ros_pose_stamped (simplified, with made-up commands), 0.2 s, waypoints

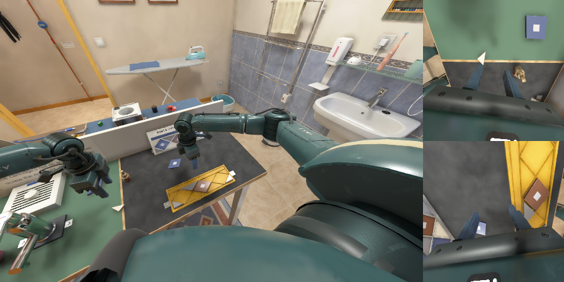R 492 -153 905, -1 -1 -100, -100 2 1, 65. L 497 168 943, -1 0 -100, 97 -23 -1, 45. Base. Camera 102 -40 1406, 63 -35 -69, -48 -88 0
right_pose: {position: {x: 0.4915, y: -0.1525, z: 0.9053}, orientation: {x: 0.701, y: -0.713, z: 0.002, w: 0.006}}
right_gripper: {position: 0.0648}
left_pose: {position: {x: 0.4972, y: 0.1681, z: 0.9426}, orientation: {x: -0.785, y: -0.619, z: 0.001, w: 0.004}}
left_gripper: {position: 0.0445}
base: {forward: 0.0000, left: 0.0000, turn_left: 0.000}

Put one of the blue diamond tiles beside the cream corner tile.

right_pose: {position: {x: 0.5263, y: -0.1204, z: 0.9033}, orientation: {x: 0.640, y: -0.768, z: 0.004, w: 0.001}}
right_gripper: {position: 0.0698}
left_pose: {position: {x: 0.4971, y: 0.1682, z: 0.9427}, orientation: {x: -0.785, y: -0.619, z: 0.001, w: 0.004}}
base: {forward: -0.0001, left: 0.0000, turn_left: 0.000}
